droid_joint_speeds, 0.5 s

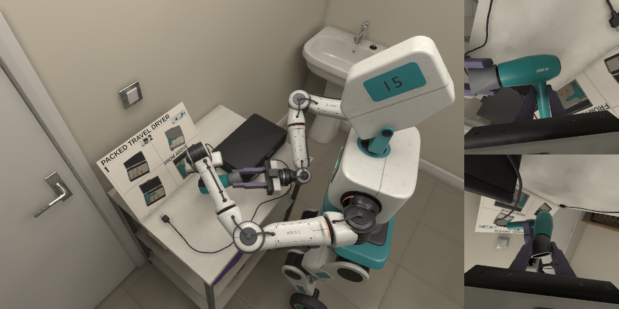R joints 88 -2 -122 114 -16 -91 110, 470 149 156, 87 49 2, -48 87 -14, 45. L joints 83 35 -68 74 94 -87 -16, 584 145 129, 9 -39 -92, 81 56 -16, 28. Torso joints 314. Base. Camera 220 748 1106, 26 -57 -78, -90 -43 2

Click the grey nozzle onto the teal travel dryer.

[-0.02, -0.05, 0.00, -0.10, 0.04, -0.01, -0.01, 0.72, 0.00, 0.00, 0.00, 0.00, 0.00, 0.00, 0.00, 1.00, -0.001, 0.000, 0.000, 0.000]
